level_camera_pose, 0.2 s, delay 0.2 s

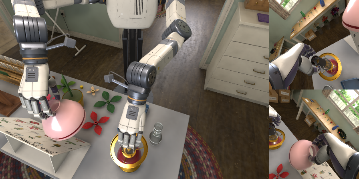R -250 415 283, 3 100 0, 0 0 -100, 48, tips 15 16 124, 21 77 125, 4 82 125, -13 74 122, -28 77 109. L -18 525 241, 0 100 0, 27 0 96, 53, tips 15 -13 124, 21 -82 126, 4 -82 125, -12 -82 122, -27 -84 110. Base. Camera 829, 1 77 64, 100 -1 0
R438604321503600500500500400048t500500500i500500500m500500500r500500500l500500500 L496631310500600500527500596053t500500500i500500500m500500500r500500500l500500500 B500500500

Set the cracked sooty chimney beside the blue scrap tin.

R438603321503600500500500400033t500517497i499494499m501492498r501498500 L496635310500600500527500596030t500488500i500513500m500513500r500511500l500513500
